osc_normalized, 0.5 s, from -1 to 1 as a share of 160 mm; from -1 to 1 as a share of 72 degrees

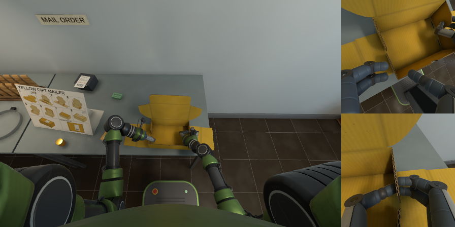R 482 -121 34, 79 -7 -61, -8 -100 1, 0, tips 0 -8 127, 12 6 129, -12 6 131. L 411 128 120, 25 -32 -91, -50 -85 16, 35, tips 0 26 130, 12 -26 131, -12 -25 131. Base. Head 0 60. Camera 97 0 925, 50 0 -87, 0 -100 0

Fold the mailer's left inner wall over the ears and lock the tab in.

[0.002, 0.000, -0.001, 0.000, 0.000, 0.000, 1.00, 0.000, 0.000, 0.000, 0.000, 0.000, 0.000, 0.000, 0.000, 0.000, 0.208, 0.462, -0.093, -0.111, 0.069, 0.198, 0.29, 0.000, 0.030, 0.001, 0.000, -0.027, 0.001, 0.000, -0.026, 0.001, 0.000, 0.000, 0.000, 0.000, 0.000]
